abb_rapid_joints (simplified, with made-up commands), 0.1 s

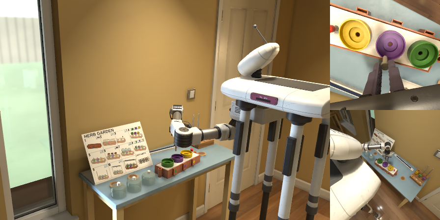R joints -81 89 83 124 87 96 99, 616 133 163, 0 -1 -100, -62 79 -1, 14. Torso joints 687. Base. Camera -710 1349 900, 74 -62 -28, -64 -77 3
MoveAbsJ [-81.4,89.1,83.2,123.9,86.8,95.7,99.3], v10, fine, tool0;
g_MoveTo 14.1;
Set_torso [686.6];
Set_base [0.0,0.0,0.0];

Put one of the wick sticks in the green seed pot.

MoveAbsJ [-88.9,88.7,83.6,123.4,87.5,95.9,107.4], v400, fine, tool0;
g_MoveTo 0.4;
Set_base [-0.1,0.0,0.0];
